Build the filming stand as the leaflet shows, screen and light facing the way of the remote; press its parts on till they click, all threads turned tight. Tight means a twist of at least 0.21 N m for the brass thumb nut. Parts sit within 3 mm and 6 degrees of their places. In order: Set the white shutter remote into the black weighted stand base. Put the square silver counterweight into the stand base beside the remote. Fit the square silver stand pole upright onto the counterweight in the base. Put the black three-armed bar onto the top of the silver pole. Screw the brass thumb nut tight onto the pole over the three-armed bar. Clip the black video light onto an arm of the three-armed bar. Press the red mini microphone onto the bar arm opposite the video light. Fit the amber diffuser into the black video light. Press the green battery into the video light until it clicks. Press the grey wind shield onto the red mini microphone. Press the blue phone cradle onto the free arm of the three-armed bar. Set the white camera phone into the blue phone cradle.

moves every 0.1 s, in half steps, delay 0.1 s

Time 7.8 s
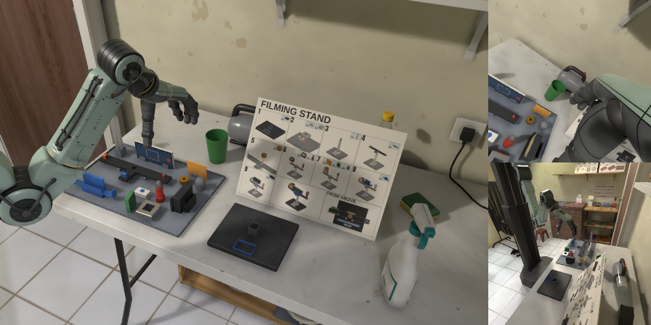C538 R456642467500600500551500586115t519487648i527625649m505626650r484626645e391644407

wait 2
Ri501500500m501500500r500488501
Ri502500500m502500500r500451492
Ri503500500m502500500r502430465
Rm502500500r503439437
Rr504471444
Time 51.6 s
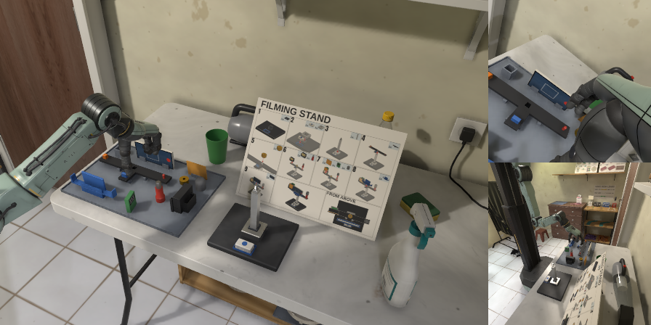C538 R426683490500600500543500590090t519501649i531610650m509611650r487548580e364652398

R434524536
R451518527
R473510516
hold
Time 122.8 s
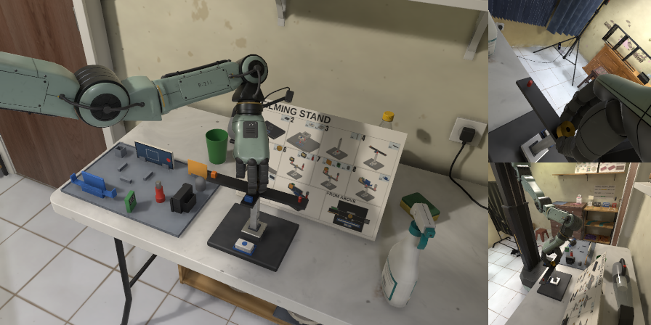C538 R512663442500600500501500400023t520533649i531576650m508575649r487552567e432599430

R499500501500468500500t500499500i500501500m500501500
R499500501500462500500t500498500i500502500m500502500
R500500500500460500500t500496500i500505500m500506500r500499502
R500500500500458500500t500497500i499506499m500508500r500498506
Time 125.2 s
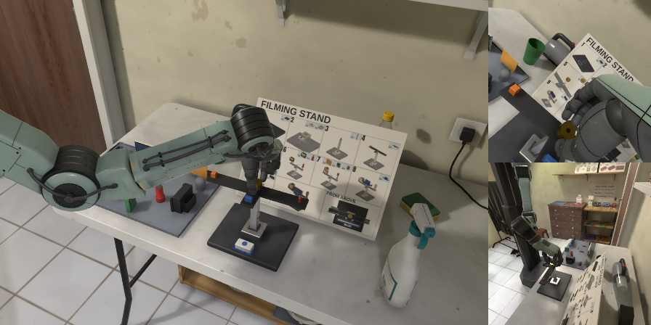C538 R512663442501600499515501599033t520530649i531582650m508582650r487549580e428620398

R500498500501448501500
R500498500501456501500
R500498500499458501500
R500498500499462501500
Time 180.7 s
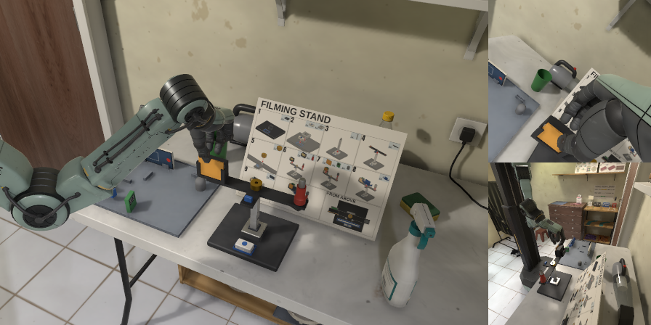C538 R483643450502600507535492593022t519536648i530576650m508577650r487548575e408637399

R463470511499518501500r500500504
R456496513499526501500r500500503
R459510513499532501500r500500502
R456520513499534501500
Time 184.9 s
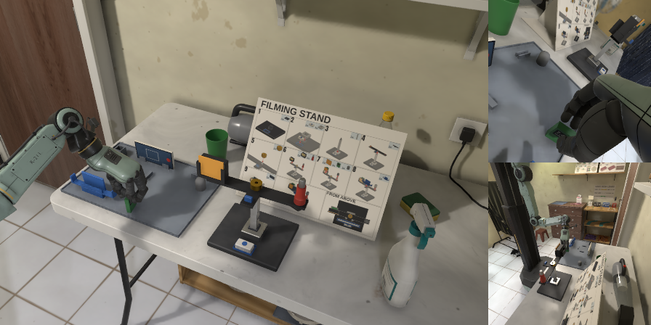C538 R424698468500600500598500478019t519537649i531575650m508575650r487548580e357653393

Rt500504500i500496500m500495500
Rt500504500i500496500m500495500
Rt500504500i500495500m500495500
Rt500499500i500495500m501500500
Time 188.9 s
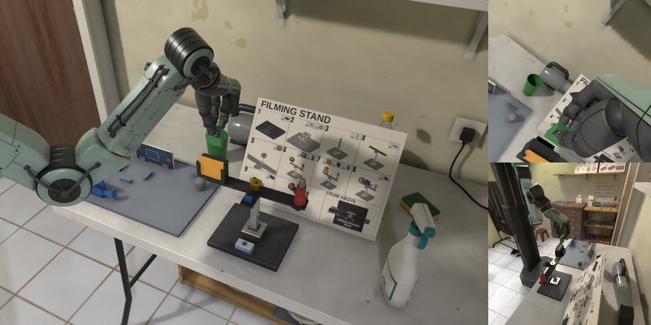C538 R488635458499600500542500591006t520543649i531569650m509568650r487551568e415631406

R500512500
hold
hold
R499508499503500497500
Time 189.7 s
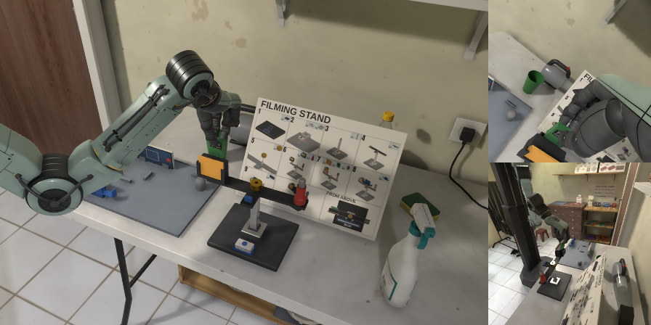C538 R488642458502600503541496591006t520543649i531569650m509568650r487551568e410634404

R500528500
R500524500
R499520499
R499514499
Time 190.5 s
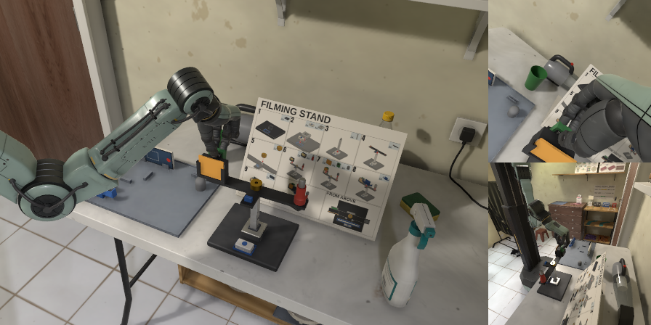C538 R487649458502600503541496591007t520543649i531569650m509568650r487551568e408636403

Rt500505499i500498499m500497499
R500502500t500499500i500501500m500501500
R500500500
R500498500t500499500i500501500m500501500
R500496500i500501500m500501500
R500486500t500497500i500503500m500503500
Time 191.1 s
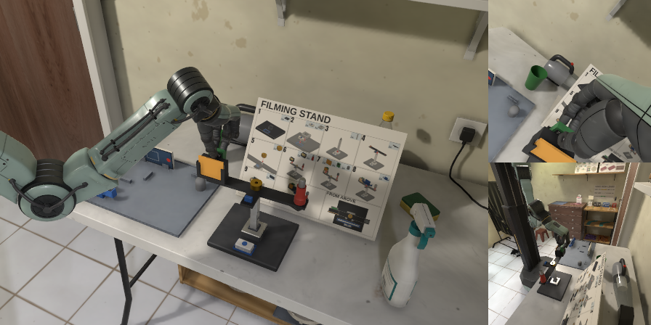C538 R487649458502600503541496591011t520541649i531571650m509571651r487551568e408636403

R500476500t500494500i500506500m500507499r500499503
R497476494t500495500i500505500m500506499r500498507
R493484487497500503500t500498500i500503500m500503500r500497508
R490492482494500503500r500498508
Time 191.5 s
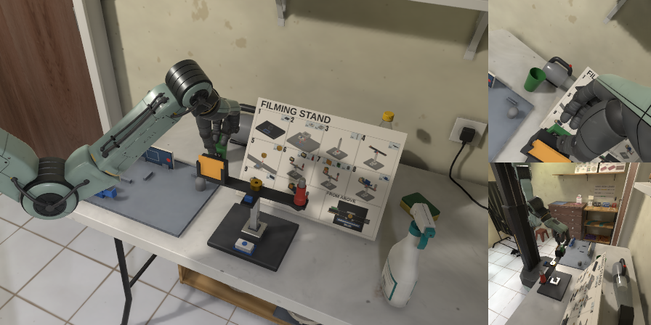C538 R487645456502600502541497591021t520536649i531576650m509577650r487549574e409635403

R491500480494500503500m499499500
R496510487r500500503
R497516494
R499518499r500500501
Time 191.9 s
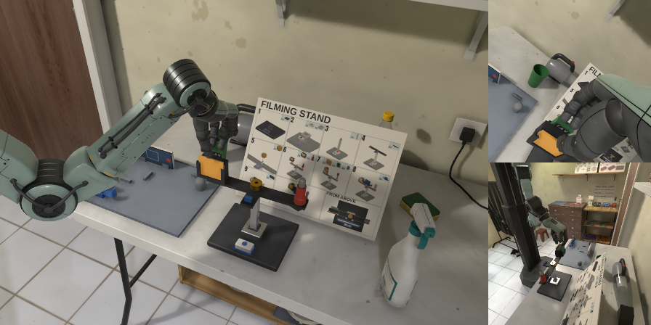C538 R485646454500600500541500591020t520536649i531576650m508576650r487548579e409636402

R500520500
R500524500i499500500
R501526499
R501520499
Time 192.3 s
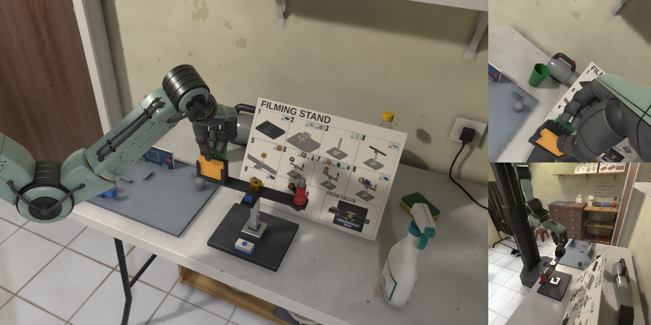C538 R485648454501600501541499591019t520536649i531575649m508575649r487548579e408637402

R500518497m501501501
Rm501502501
Ri500502501
R501514499t500499500i500504501m500504501
R501504499t500495500i500508501m500509501
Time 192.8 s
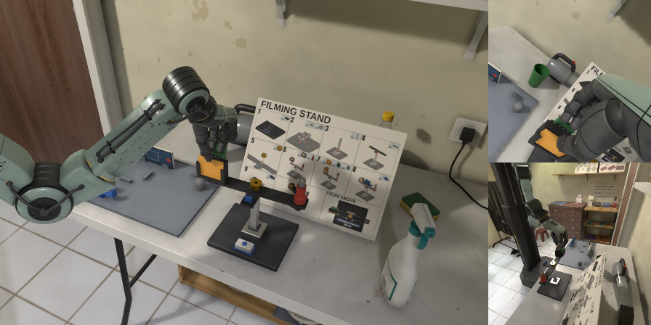C538 R485648454501600501541498591019t520536649i530575649m508575649r487548579e407637402

R500490500t500492500i500513501m500513501
R496466510t500490500i500517501m500516501
R487450524i500509500m500508500
R472470548500510500500i500501500m500501500
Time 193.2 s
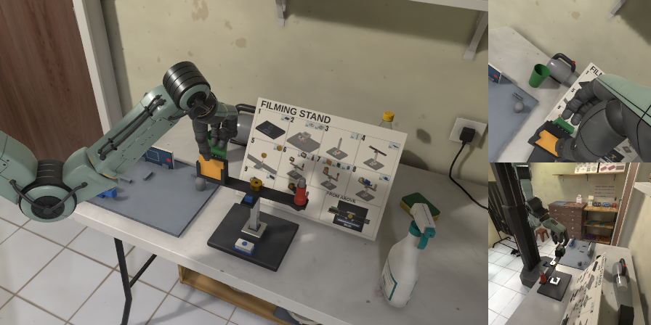C538 R485643455500600500542500591043t519528649i530590651m508590651r487548579e410635404

R459500569500522500500t500498500
R455518579499524501500
R454526581500522500500
R456538575501522499500
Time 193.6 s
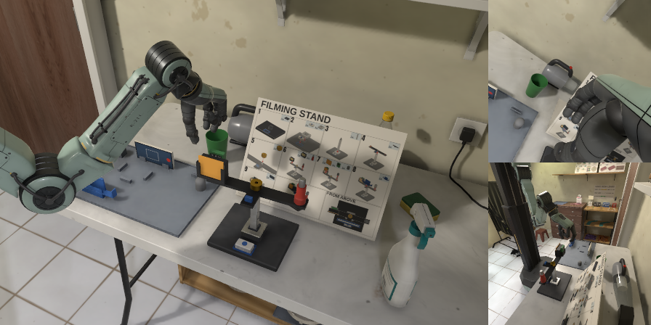C538 R476643470500600500555500584044t519525649i530588650m508589650r487548579e401638412

R461554565500522500500
R469570551500514500500
R479584535
R490594518
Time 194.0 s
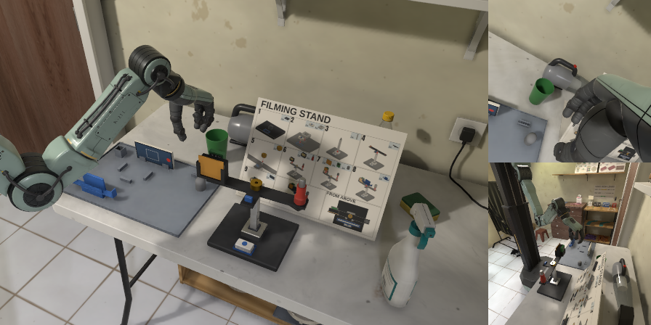C538 R468657484499600499565501576044t519525649i530588650m508588650r487548579e391642413

R497596506501500499500
R500594500
R499588499
R500572497
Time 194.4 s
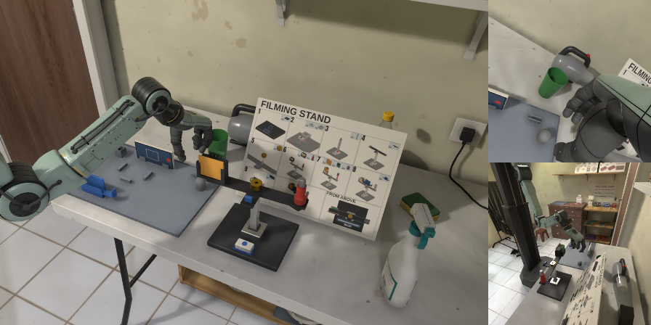C538 R467677486500600499565501576044t519525649i530588650m508588650r487548579e386645410

R500554497
R501528499
hold
hold
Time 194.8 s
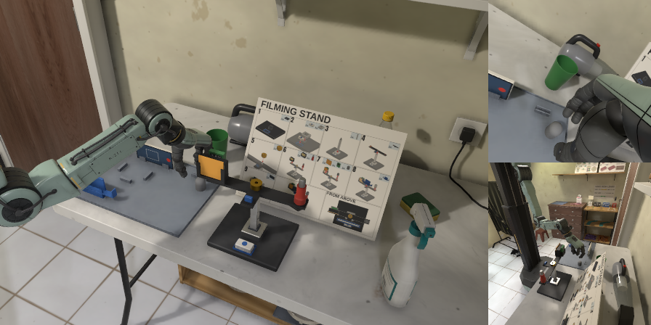C538 R467687485500600500565500576044t519525649i530588650m508588650r487548579e384646408

hold
R514520517
R528542531
R524558527
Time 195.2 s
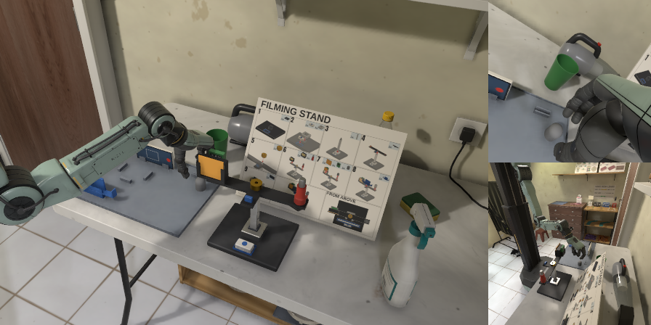C538 R470691489500600500565500576044t519525649i530588650m508588650r487548579e387645411

R511566514
R503558506
R500540500
R499522499
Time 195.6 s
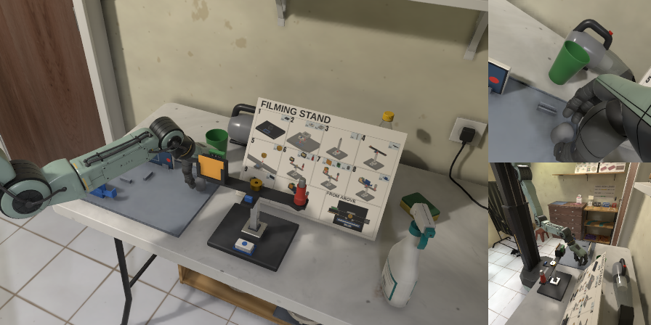C538 R472704491500600500565501576044t519525649i530588650m508588650r487548579e388644412

hold
hold
hold
Rt500502500i500497500m500497500
Rt500505500i500493500m500494500
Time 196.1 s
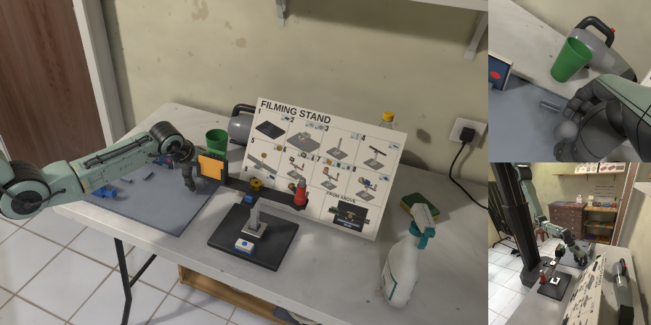C538 R472705490500600500565500576044t519525649i530588650m508588650r487548579e388644412

Rt500505500
Rt500505500i500493500m500494500
Rt500505500i500493500m500494500
Rt500505500i500493500m500494500
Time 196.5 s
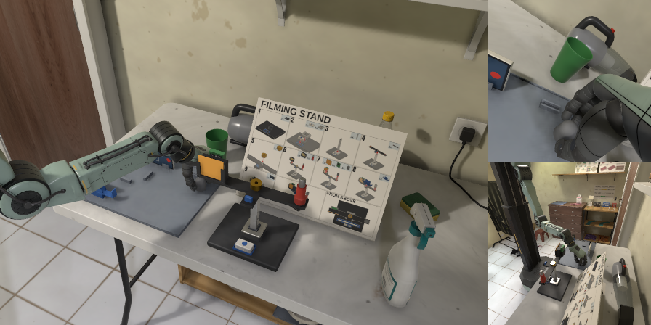C538 R472705490500600500565500576029t520531649i530579651m508580650r487548579e388644412

Rt500505499i500493499m500494499
Rt500500499i500498499m500493499
Rt501508498i500495498m500496498r500500499
Rt501516496i499493498m499495497r500500497
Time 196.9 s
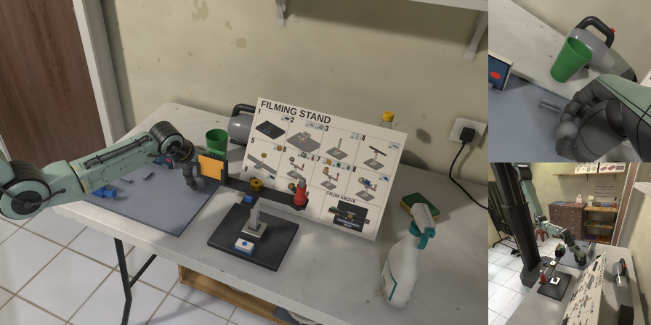C538 R472705490500600500565500576025t520531649i531575650m508575650r487548579e388644412

Rt502520495i499492498m499495497r500500496
R500494500m499493498
R500484500r500500496
R500466500t501516496i498491497m500492497
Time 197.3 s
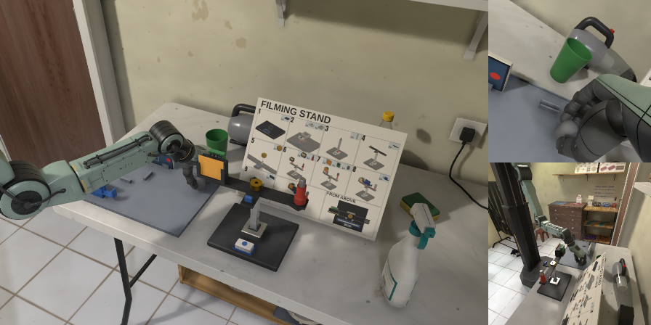C538 R472703490500600500565500576022t520534648i531575650m508576650r487548575e388644412

R500446500r500500497
R500424500t501517496r500501497
R500406500t502518495i499490497m500491496r500501497
R501396501t502519495r500501497
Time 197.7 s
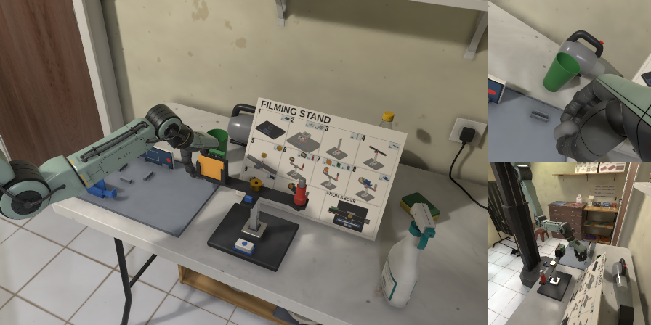C538 R472687490501600500565499576022t519534648i530574650m508576650r487549571e388644412

R501396501r500501497
R503396500r500501498
R507396496
R521402482r500502499
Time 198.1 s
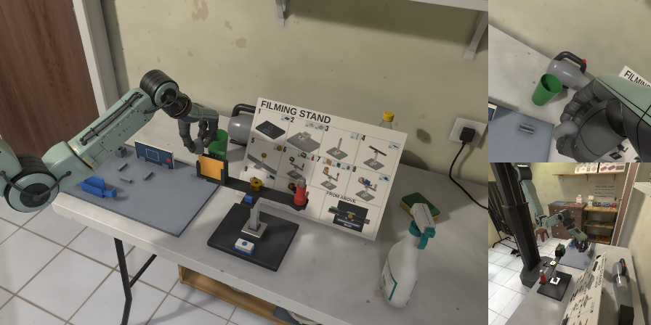C538 R473664490501600500565499576022t519534648i531574650m508576650r487550568e393641416

R535410467
R552428453
R566448442
R573466435
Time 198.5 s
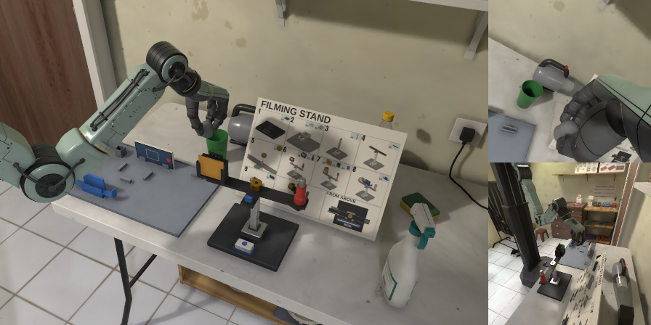C538 R483648480500600500565500576022t519534648i531574650m508576650r487552567e404635416

R576478432500498500500
R578484430
R578484430
R576484429
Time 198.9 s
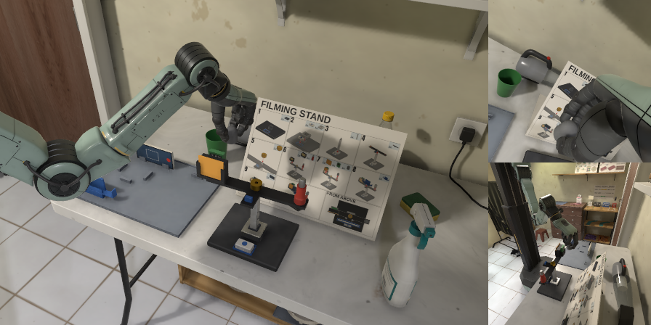C538 R500644465500600500564500577022t519534648i531574650m508576650r487552567e416629410

R576482429
R576484432
R576484432
R575484430
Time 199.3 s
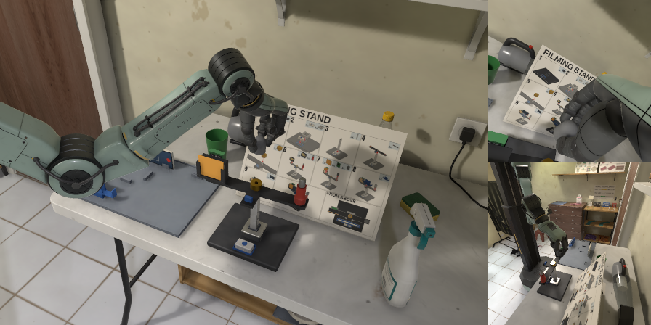C538 R518640449500600500564500577022t519534648i531574650m508576650r487552567e427620404

R575482430
R575484433501498499500
R569490436
R548510455
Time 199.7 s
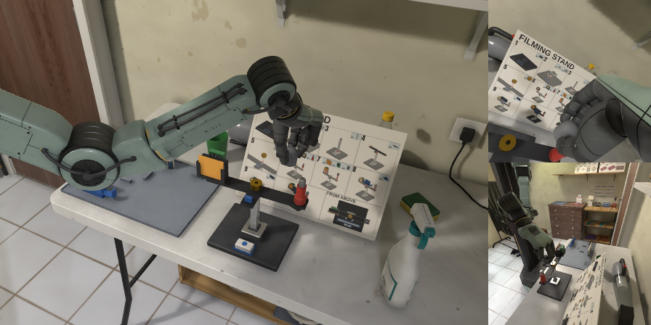C538 R534637434500600501563500577022t519534648i531574650m508576650r487552567e438608396

R525528477
R508524494
hold
hold
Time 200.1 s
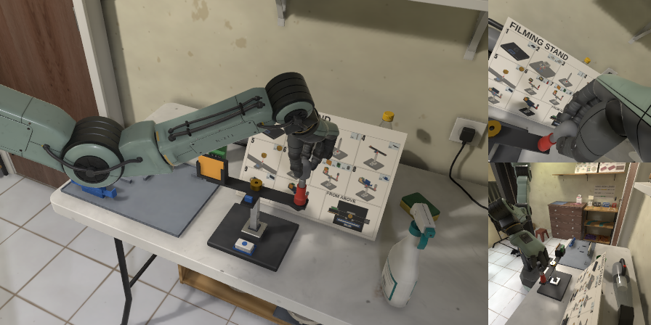C538 R537641431500600501563499577022t519534648i531574650m508576650r487552567e440606395

R500500500
hold
R500502500
R499508501497500500500
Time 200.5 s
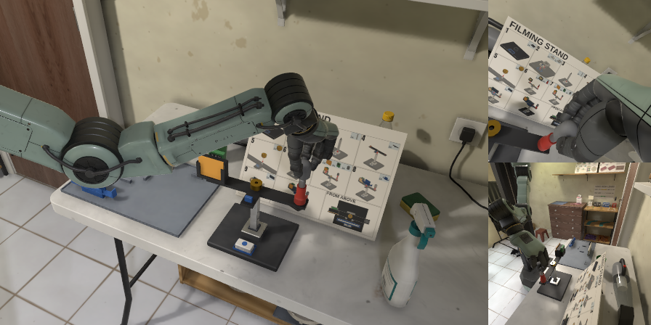C538 R538641431500600501563499577022t519534648i531574650m508576650r487552567e439607395

R499516501
R500522503497500500500
R501524501
R500524500
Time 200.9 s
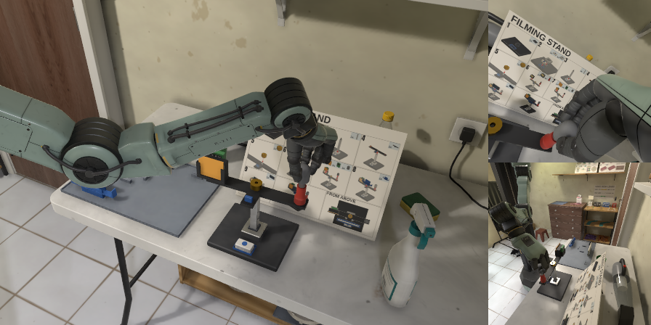C538 R538646431500600499563501577022t519534648i531574650m508576650r487552567e439607395

R499520499
R500512500
hold
hold
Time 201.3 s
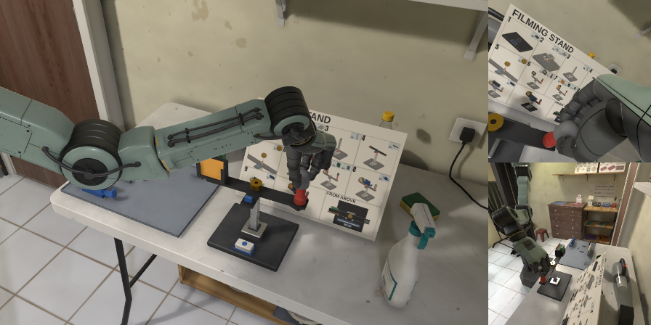C538 R538649431500600499564501577022t519534648i531574650m508576650r487552567e438608395

hold
R497502500t504528491i497486496m499487495
R497504500t505534487i497483494m499485493
R500508500t505535487i497482494m499484493
R500512500i497481493m499483493
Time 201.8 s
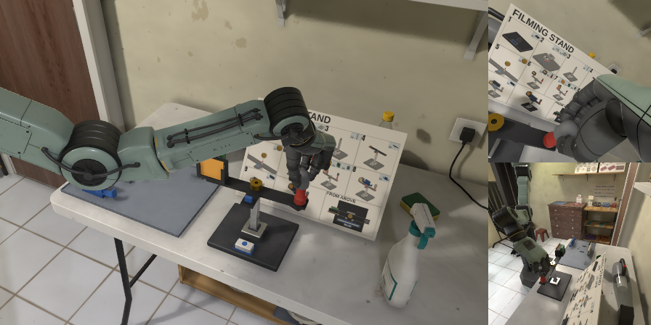C538 R538649431501600499564501577021t520535648i531574650m508576649r487552567e438608395

R500516500
R500520500
R500520500
hold
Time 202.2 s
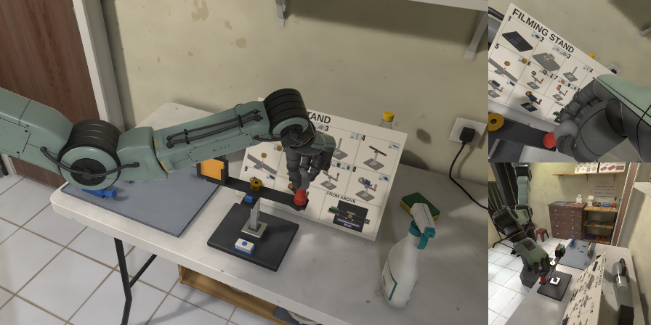C538 R538650431501600499564500577020t520535648i531574650m508576649r487552567e438608395

hold
R499506499
R499494499
R500492500
hold
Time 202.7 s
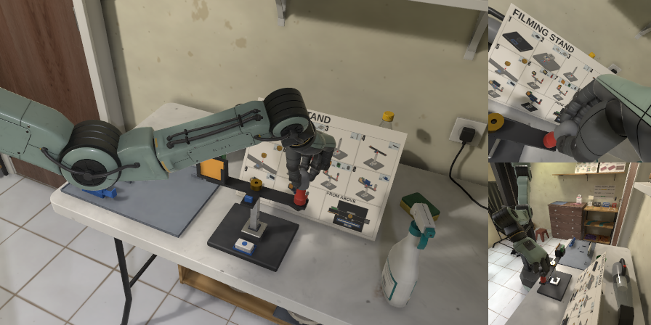C538 R538649431500600499563501577021t520535648i531574650m508575650r487552567e438609395

hold
hold
R500498500t502518495i499491497m500492497
R499502499t500501500i500499500m500499500
R499500499t500499500i500501500m500501500
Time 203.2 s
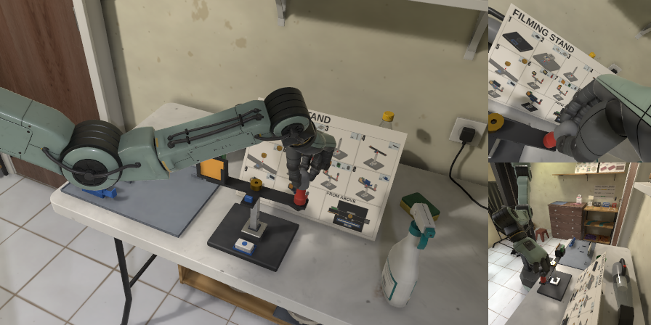C538 R538649431500600499563501577022t520534648i531574650m508576650r487552567e438608395

hold
R500498500t500500499i499501500m500501500
R500496500
R499492499t500496500i500505500m500505500r500500501
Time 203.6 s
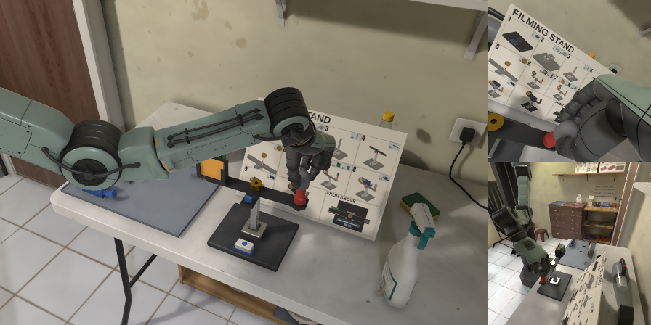C538 R538649431500600499563501577026t520532648i531576650m508578650r487552567e438608395

R499482499i500507499m500506499r500498505
R500458500i500507499r500497508
R494438503t500501500i500503500m500501500r500497508
R466444511500498500500i500499500r500499506
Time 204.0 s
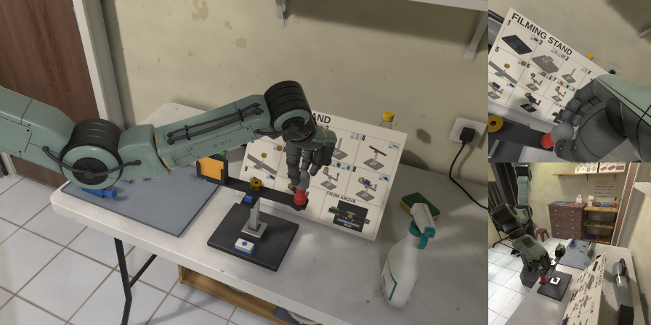C538 R537642431500600499564501577036t520528649i531584650m508583649r487549573e439607396

R438462520r500500505
R419484527501496501500r500500503
R407502531500494503500
R403514533500494503500
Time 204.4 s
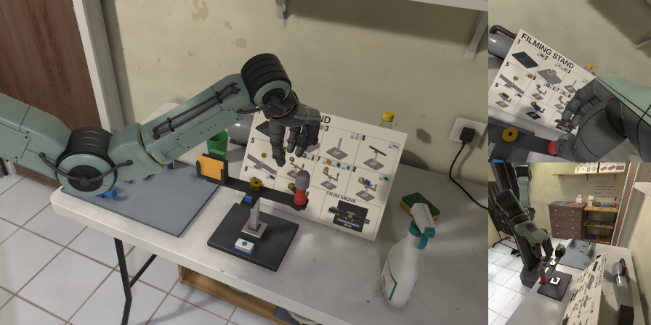C538 R523635436501600499562500578033t520530648i531582650m508582650r487549579e430618398

R401514534500494503500
R400514533
R400514533500496503500
R400514533500494503500
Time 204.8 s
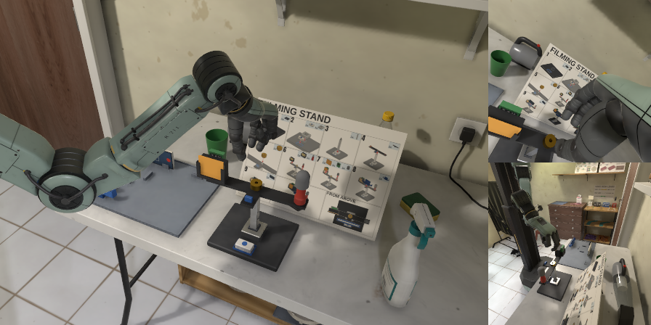C538 R501638443502600499560500580033t520530648i531582650m508582650r487548579e416631401

R400514533500494503500
R401514534500494503500
R403514533500494503500
R401514531500494503500
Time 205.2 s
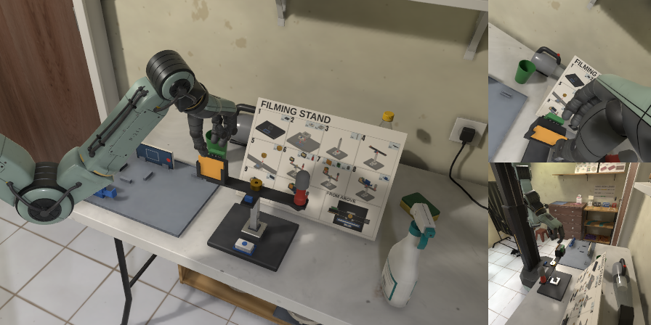C538 R480640450502600499556500583033t520530648i531582650m508582650r487548579e402640402

R400514533500494503500
R400514533
R401514531500496503500
R400514533500494503500
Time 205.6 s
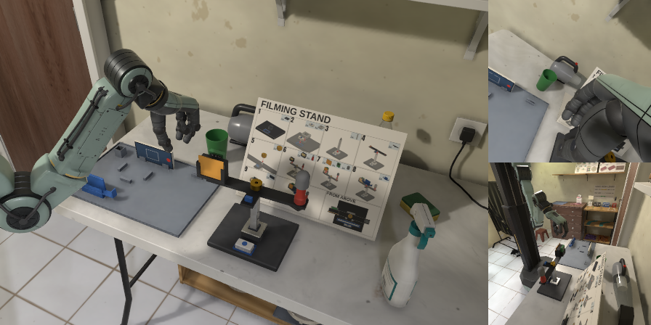C538 R458643457501600499553500584033t520530648i531582650m508582650r487548579e387646402

R403514533500494503500
R403512533500494503500
R401512531501494501500
R401512531501494501500
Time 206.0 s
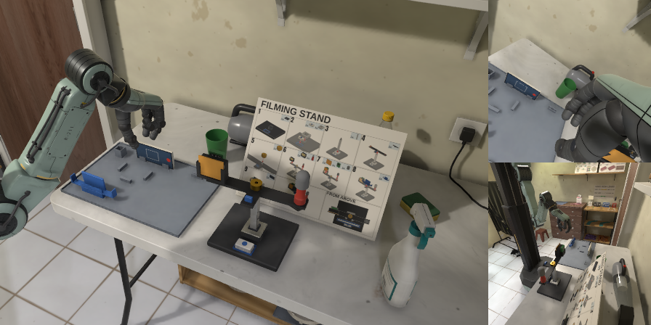C538 R436646465501600499550500587033t520530648i531582650m508582650r487548579e374650401

R401512531
R403512533500496503500
R404514531500494503500
R405520530501492501500
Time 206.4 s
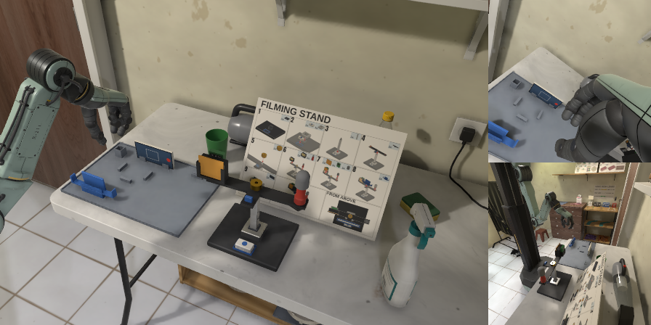C538 R413649472501600499547500588033t520530648i531582650m508582650r487548579e363652397

R408530530501492501500
R421550526
R436572521
R459586513
